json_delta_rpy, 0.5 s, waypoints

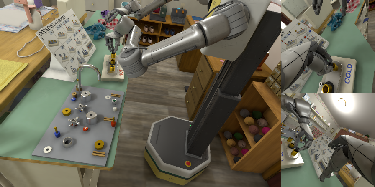R 698 -210 1031, 27 55 -79, 35 70 62, 104, tips 9 -10 133, 25 112 135, 6 113 135, -11 113 131. L 636 -35 937, 0 0 -100, -90 44 0, 12, tips 16 -34 134, 26 -63 136, 7 -62 136, -11 -45 62. Base. Camera 266 935 1479, 11 -75 -66, -96 -25 12

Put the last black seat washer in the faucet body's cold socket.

{"right": {"position": {"x": 0.0, "y": -0.1, "z": 0.0}, "thumb": {"thumb_x": 0.0, "thumb_y": 0.1, "thumb_z": 0.0}, "index": {"index_x": 0.0, "index_y": -0.1, "index_z": 0.0}, "middle": {"middle_x": 0.1, "middle_y": -0.1, "middle_z": 0.0}, "ring": {"ring_x": 0.0, "ring_y": -0.1, "ring_z": 0.0}}, "left": {"position": {"x": -0.8, "y": 2.0, "z": -1.0}, "grip": 0.00, "thumb": {"thumb_x": 0.1, "thumb_y": -6.2, "thumb_z": -2.3}, "index": {"index_x": -1.5, "index_y": 3.2, "index_z": -1.2}, "middle": {"middle_x": -0.2, "middle_y": 2.8, "middle_z": -1.1}, "ring": {"ring_x": 0.0, "ring_y": 0.0, "ring_z": -0.1}}, "base": {"forward": -0.1, "left": 0.1, "turn_left": 0.0}}
